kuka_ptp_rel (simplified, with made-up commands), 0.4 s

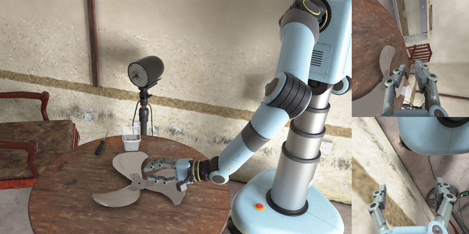R joints -12 -6 87 -6 -71 0, 265 -198 465, 0 0 -100, 0 100 0, 104. L joints -55 61 85 93 48 -112, 237 698 705, 85 45 -27, 32 -4 95, 24. Torso joints 361. Camera -400 1358 1463, 54 -66 -51, -75 -66 5

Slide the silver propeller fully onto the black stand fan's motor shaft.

R: PTP_REL {A1 0.29, A2 -0.10, A3 1.20, A4 -0.07, A5 0.05, A6 -0.14}
L: PTP_REL {A1 0.23, A2 0.33, A3 0.10, A4 -0.08, A5 1.08, A6 0.79}
SET_torso({t1 -38.8})
